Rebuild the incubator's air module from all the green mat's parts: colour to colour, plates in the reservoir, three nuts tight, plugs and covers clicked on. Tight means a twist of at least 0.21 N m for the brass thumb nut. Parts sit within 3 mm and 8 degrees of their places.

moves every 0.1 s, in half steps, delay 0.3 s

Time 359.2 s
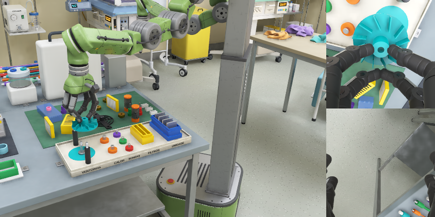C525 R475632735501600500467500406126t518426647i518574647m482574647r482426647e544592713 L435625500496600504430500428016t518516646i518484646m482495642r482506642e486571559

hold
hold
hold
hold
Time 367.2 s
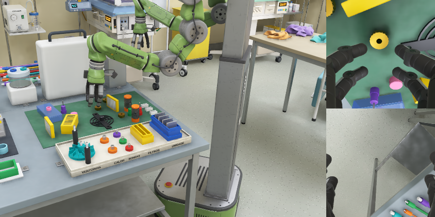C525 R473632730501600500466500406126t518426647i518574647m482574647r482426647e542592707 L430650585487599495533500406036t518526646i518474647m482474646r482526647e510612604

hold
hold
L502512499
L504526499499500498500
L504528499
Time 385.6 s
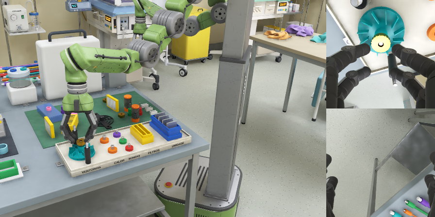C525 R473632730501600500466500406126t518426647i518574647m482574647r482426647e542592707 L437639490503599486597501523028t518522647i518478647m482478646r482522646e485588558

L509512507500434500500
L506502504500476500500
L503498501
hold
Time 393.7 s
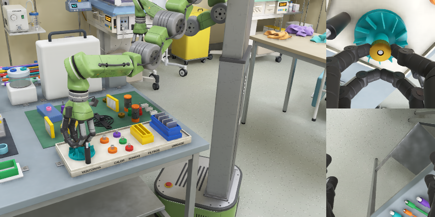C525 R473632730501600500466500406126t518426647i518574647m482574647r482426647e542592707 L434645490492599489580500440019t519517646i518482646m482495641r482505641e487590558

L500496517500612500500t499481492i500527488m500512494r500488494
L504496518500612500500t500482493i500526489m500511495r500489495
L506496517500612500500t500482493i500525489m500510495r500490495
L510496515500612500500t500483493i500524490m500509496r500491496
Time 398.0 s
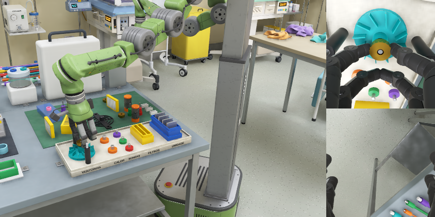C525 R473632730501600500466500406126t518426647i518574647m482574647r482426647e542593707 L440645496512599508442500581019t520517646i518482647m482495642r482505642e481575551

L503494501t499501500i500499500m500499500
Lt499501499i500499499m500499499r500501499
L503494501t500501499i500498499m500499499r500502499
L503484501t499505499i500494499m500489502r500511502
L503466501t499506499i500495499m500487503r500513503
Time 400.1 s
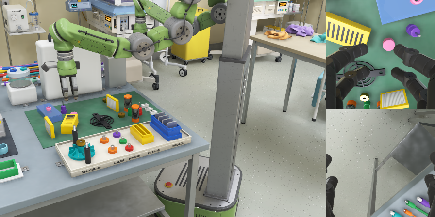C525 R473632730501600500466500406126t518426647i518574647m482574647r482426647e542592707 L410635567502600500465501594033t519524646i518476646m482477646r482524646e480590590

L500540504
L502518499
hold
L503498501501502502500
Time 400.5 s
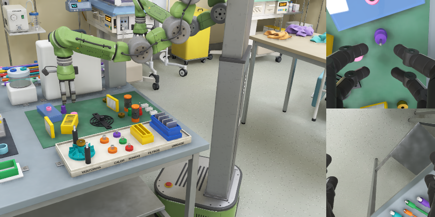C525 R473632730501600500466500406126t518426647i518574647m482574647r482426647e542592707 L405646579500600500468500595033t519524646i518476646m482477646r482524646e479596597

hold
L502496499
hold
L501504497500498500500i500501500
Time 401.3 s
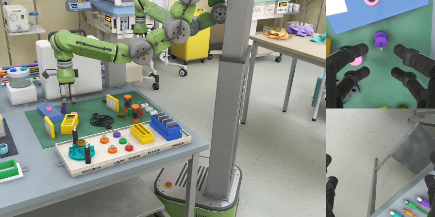C525 R473632730501600500466500406126t518426647i518574647m482574647r482426647e542592707 L405648579500600500468500595032t519524646i518476646m482477646r482524646e480597597

L503508501t500499500i500502500m500502500r500498500
Lt500505503i500491503m500489504r500510504
Lt500507503i500489504r500515506
Li500490503
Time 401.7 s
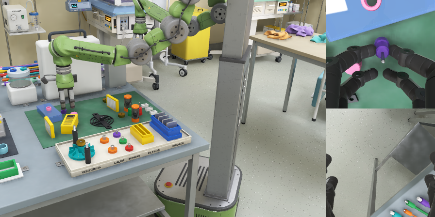C525 R473632730501600500466500406126t518426647i518574647m482574647r482426647e542592707 L404653578500600500467500594012t519516644i518487643m482494641r482506641e479597596

Lt500501501i500497501
L503498501t500497500i500504500m500502500r500497500
L503498503t500494500i500507499m500504500r500495500
Lt500494499m500505500
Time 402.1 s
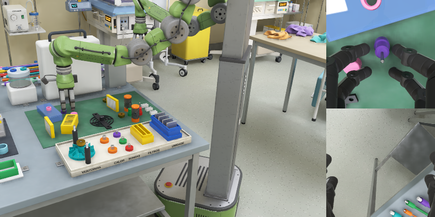C525 R473632730501600500466500406126t518426647i518574647m482574647r482426647e542592707 L404654578500600500467500594029t519522647i518477647m482479646r482520647e479598596

Lt500494500i500506500m500504500r500495500
L501498502t500495500i500505500m500505500r500495500
Lt500495500i500505500m500505500r500495500
Lt500500499i500500499r500496500
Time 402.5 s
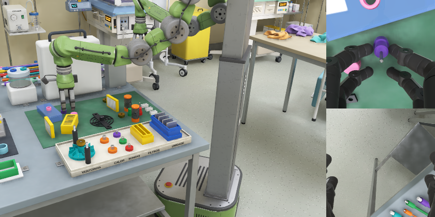C525 R473632730501600500466500406126t518426647i518574647m482574647r482426647e542592707 L404654579500600500467500594018t519517647i518483647m482483646r482516647e479598597

Lt500498499i500503499m500501500r500499500
Lt500486494i500520492m500515493r500484493
Lt500475488i500534482m500530483r500470482
L504496499t500468481i500543471m500537473r500463472
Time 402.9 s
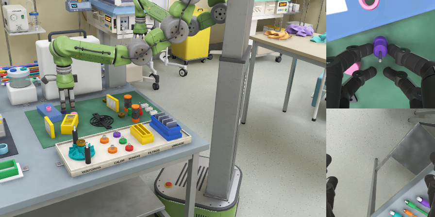C525 R473632730501600500466500406126t518426647i518574647m482574647r482426647e542592707 L404654579500600500467500594015t519515647i518483647m482487646r482511647e479598597

L506478498500498500500m500532477r500468476
L512458491500496500500t500470482r500468477
L533444473500486500500i500543471
L557438453500474500500
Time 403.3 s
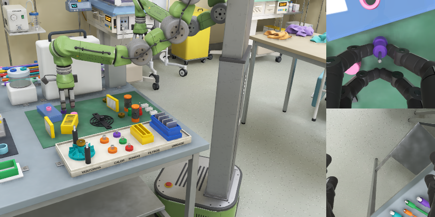C525 R473632730501600500466500406126t518426647i518574647m482574647r482426647e542592707 L404653578500600500467500594011t519512646i518485646m482495643r482504643e479598597

L578448439500464500500
L589462429500458500500
L593478423499456498500
Re498502501 L597488421499456498500e552496485
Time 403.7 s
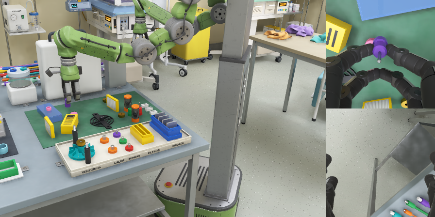C525 R473632730501600500466500406126t518426647i518574647m482574647r482426647e542592707 L413641571499600500454500589011t519512646i518485646m482495643r482504643e483597595

L597494421501456497500
L597496421499454498500
L597498421499454498500
L597500421499456498500
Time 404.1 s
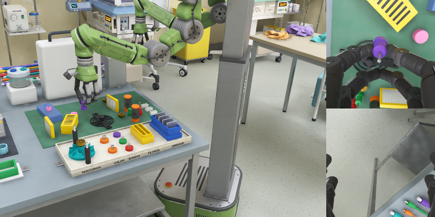C525 R473632730501600500466500406126t518426647i518574647m482574647r482426647e542593707 L433637554499600500428499569011t519512646i518485646m482495643r482504643e496597591

L592506425499458498500
L582514433499462498500
L556522456499474498500
L530528478499486498500
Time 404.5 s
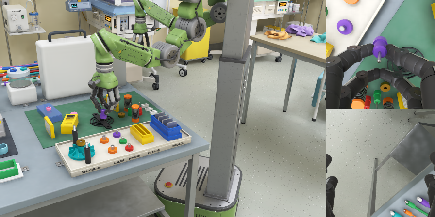C525 R473632730501600500466500406126t518426647i518574647m482574647r482426647e542593707 L453637537499600500409499541011t519512646i518485646m482495643r482504643e505598588

L512520493
L504506499
L503498501498500501500
L503498501
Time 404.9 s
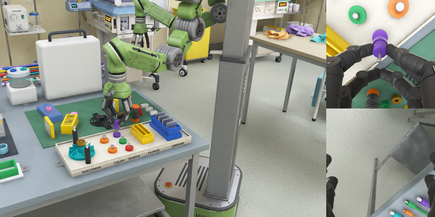C525 R473632730501600500466500406126t518426647i518574647m482574647r482426647e542593707 L463642528500600501403500525011t519512646i518485646m482495643r482504643e509600586

hold
hold
L500500500499500498500
L498504501500500496500
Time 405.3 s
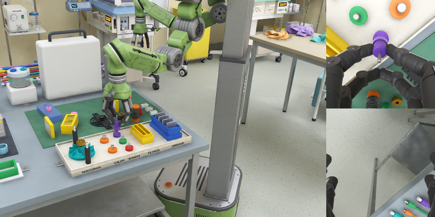C525 R473632730501600500466500406126t518426647i518574647m482574647r482426647e542593707 L463643528500600500403500525011t519512646i518485646m482495643r482504643e509601587

L501506502
L503508501
L503510501
L503512501
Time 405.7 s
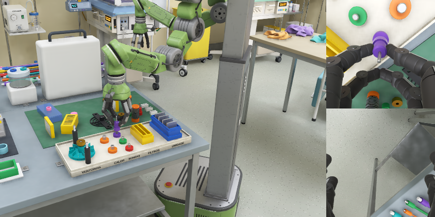C525 R473632730501600500466500406126t518426647i518574647m482574647r482426647e542593707 L463643528502600500403502525011t519512646i518485646m482495643r482504643e509601586

L503514501
L503518501
L503520501
L503522503
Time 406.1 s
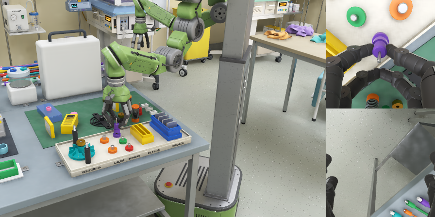C525 R473632730501600500466500406126t518426647i518574647m482574647r482426647e542593707 L463645528502600500403502525010t519512646i518485646m482495643r482504643e509602586

L506526504
L506530504
L505524502
hold
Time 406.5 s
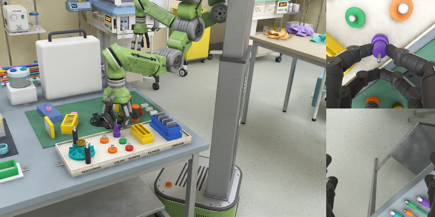C525 R473632730501600500466500406126t518426647i518574647m482574647r482426647e542593707 L463647529501600499403502525010t519512646i518485646m482495643r482504643e509603587

hold
hold
L503510501502500499500t500484493i500524490m500517491r500482491
L503498501500500500500t500501500i500501500m500501500r500499500
L502498499i500499500m500499500r500501500
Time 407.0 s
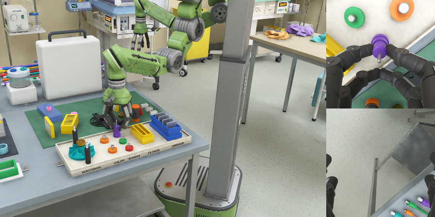C525 R473632731500600500466500406126t518426647i518574647m482574647r482426647e542593707 L463648528501600498403501525010t519512645i518485646m482495643r482504643e509604587

L500498500t500501500m500499500
Lt500501499i500499499m500499499r500501499
L503494501t500502499i500499499m500498499r500502499
L503480501t500507500i500495500m500491501r500510501
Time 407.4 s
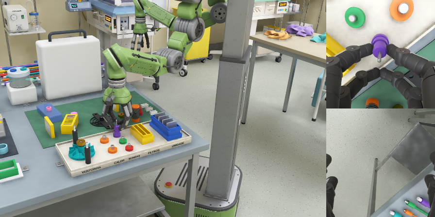C525 R473632730501600500466500406126t518426647i518574647m482574647r482426647e542593707 L463647528501600497403502525014t519514646i518483647m482493644r482506644e510604588

L503462501500502500500i500494500m500489502r500512502
L500436506500504500500t500505501i500496500m500490503r500511503
L494422517500510500500i500500501m500493502r500507502
L478452551502532499500i500501500r500504501
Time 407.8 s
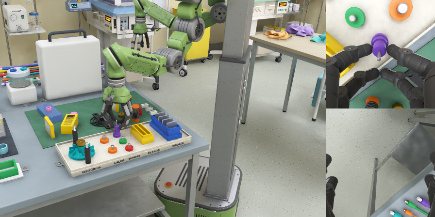C525 R473632730501600500466500406126t518426647i518574647m482574647r482426647e542593707 L463646528501600498403501525019t519516645i518481646m482490643r482509643e509603587

L461494585502554499500m500498501
L453528598503562501500i500501500
L454546596504560500500r500501500
L461556585504554500500
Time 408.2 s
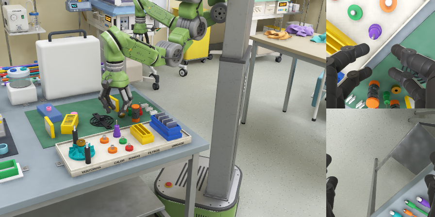C525 R473632730501600500466500406126t518426647i518574647m482574647r482426647e542593707 L460633534501600498407501537027t519521646i518478647m482480646r482520646e509596589

L465556573503548501500
L476546551503534501500
L487532533503520501500
L494516517501510502500
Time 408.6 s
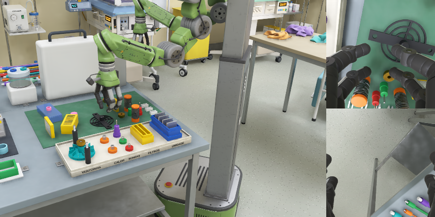C525 R473632730501600500466500406126t518426647i518574647m482574647r482426647e542593707 L450642554500600499432501574027t519521646i518478647m482479647r482521646e511600597

hold
hold
hold
hold
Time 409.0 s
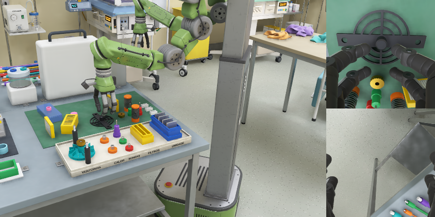C525 R473632730501600500466500406126t518426647i518574647m482574647r482426647e542593707 L446649562500600500447500585027t519521646i518478647m482479647r482521646e511603600

L504512499e499516498
L504526499
L503526501
L501520502
L502512499
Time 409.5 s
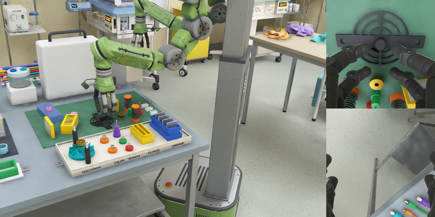C525 R473632730500600500466500406126t518426647i518574647m482574647r482426647e542593707 L446651562500600500447500585027t519521646i518478647m482479647r482521646e512605600

L502504499
L503500501
hold
Lt500498500i500503500m500503500r500498500
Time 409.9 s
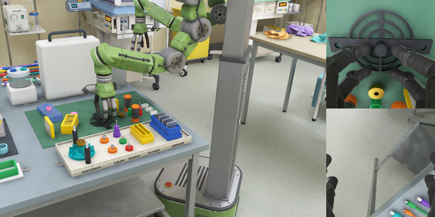C525 R473632730501600500466500406126t518426647i518574647m482574647r482426647e542593707 L446655562500600500447500585027t519521646i518478647m482479647r482521646e512607600

Lt500496500i500505500m500505500r500496500
Lt500496500i500505500m500505500
Lt500496500i500505500m500505500r500496500
Lt500496500i500505500m500505500r500496500
Lt500496500i500505500m500505500r500496500
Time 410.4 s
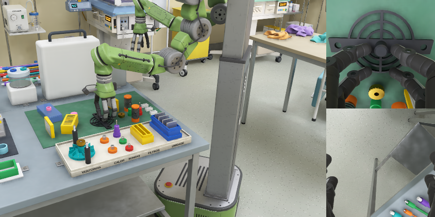C525 R473632730501600500466500406126t518426647i518574647m482574647r482426647e542593707 L446656562500600500447500585023t519520646i518481647m482481647r482520646e512607600

Lt500501500i500501500m500505500r500496500
Lm500504500r500496500
Lr500496500
Lt500495499i500507498m500505498r500496499
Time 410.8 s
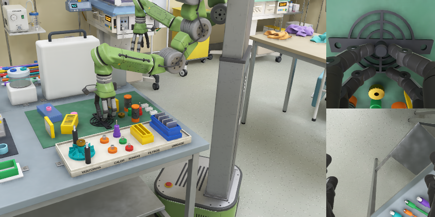C525 R473632730501600500466500406126t518426647i518574647m482574647r482426647e542593707 L446656562500600500447500585015t519516647i518485647m482487647r482515646e512607600

Lt500488496i500517493m500514493r500488494
Lt500482493i500526488m500522488r500480489
L502494499t500482492i500527486m500520488r500480489
L500476496t500481492i500527486m500519490
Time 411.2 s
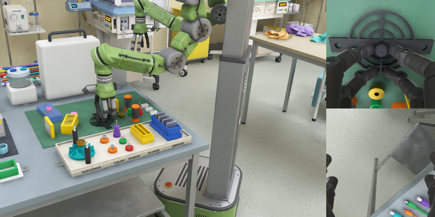C525 R473632730501600500466500406126t518426647i518574647m482574647r482426647e542593707 L446656562500600500447500585016t519517646i518485647m482491646r482511646e512607600

L501454487
L497430458t500487495i500520492m500511495r500488495
L495414429t500492497i500513495m500505498r500495498
L494412408
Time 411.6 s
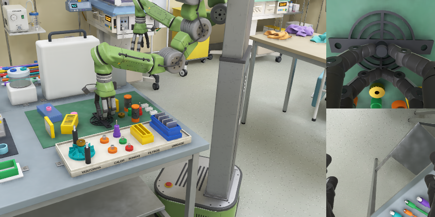C525 R473632730501600500466500406126t518426647i518574647m482574647r482426647e542593707 L446654562500600500447500585012t519515646i518487647m482496643r482507644e512606600

L493420396499502498500
L492432386
L491446378t500490496i500515494m500507497r500492497
L491466373t500488495i500518492m500510495r500490495
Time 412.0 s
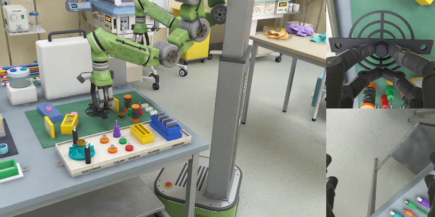C525 R473632730501600500466500406126t518426647i518574647m482574647r482426647e542593707 L445637548500600500447500585013t519515647i518486647m482496644r482508644e504597592

L493484371498502501500t500486494i500520491m500512494r500487494
L491498373t500485493i500523489m500514492r500485492
L494510385t500483492i500525487m500517490r500483491
L496526420497502503500t500482491i500527486m500519489r500481490
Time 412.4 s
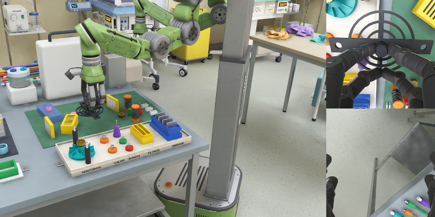C525 R473632730501600500466500406126t518426647i518574647m482574647r482426647e542593707 L443626522501600501448500585013t519515647i518486647m482496644r482508644e493584574

L498534460
L500524489
Lt500482492e501462504
L501502504t500485494i500524489m500515492r500485493
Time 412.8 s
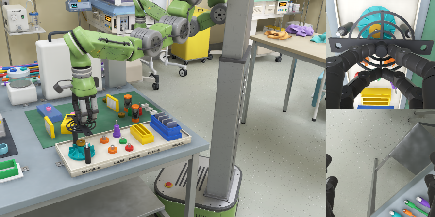C525 R473632730501600500466500406126t518426647i518574647m482574647r482426647e542593707 L441628497501600501449499586012t519515646i518487647m482497644r482507644e487577557

Lt500490497i500516494m500508497r500492497e499456503
Lt500492497i500513495m500505498r500495498
hold
hold
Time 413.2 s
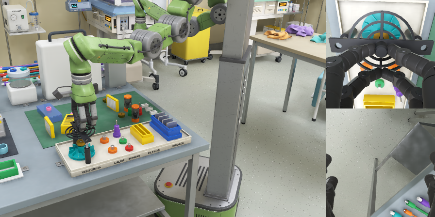C525 R473632730501600500466500406126t518426647i518574647m482574647r482426647e542593707 L440631496500600500449500586012t519514646i518487647m482496644r482507644e487578557

L503498501
L503500501501500497500
L503504501
L501508502
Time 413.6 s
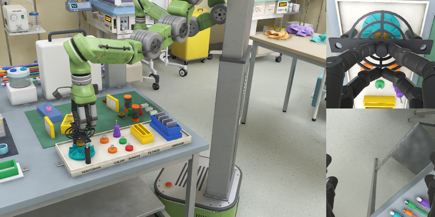C525 R473632730501600500466500406126t518426647i518574647m482574647r482426647e542593707 L440631496500600500449500586013t519515647i518486647m482496644r482508644e487579557

L503508501
L503506501
L503506501
L503506501
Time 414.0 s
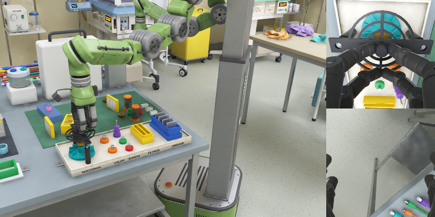C525 R473632730501600500466500406126t518426647i518574647m482574647r482426647e542593707 L440633496501600501449500586013t519515647i518486647m482496644r482508644e486578556

L503508501
L503508501
L503506501
L503506501
